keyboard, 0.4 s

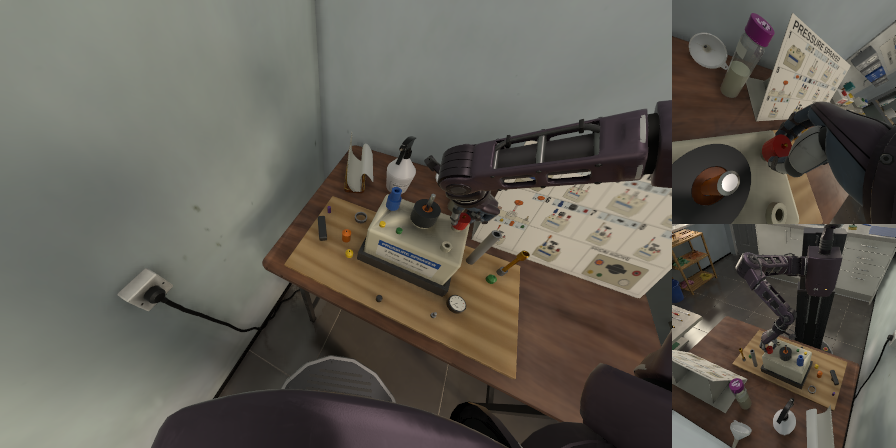R 290 419 325, 1 100 0, 96 -1 28, 25, tips 11 20 104, 20 58 105, 5 58 105, -8 34 48, -18 34 43. Base. Camera 611, 0 80 60, 100 0 0

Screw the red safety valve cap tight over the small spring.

> r1 e15 x15 thumb 1 1 -1 ring 0 1 -1 little 0 1 -1
